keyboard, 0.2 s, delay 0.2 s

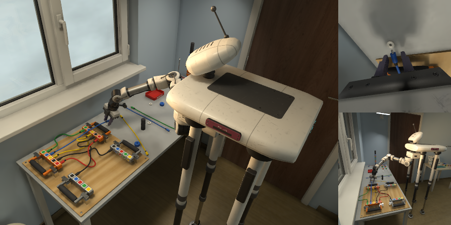R -324 1102 1347, -32 95 5, 69 27 -67, 34. Base. Camera 1155, 4 60 80, 100 -7 0

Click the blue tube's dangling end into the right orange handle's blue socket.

> x34
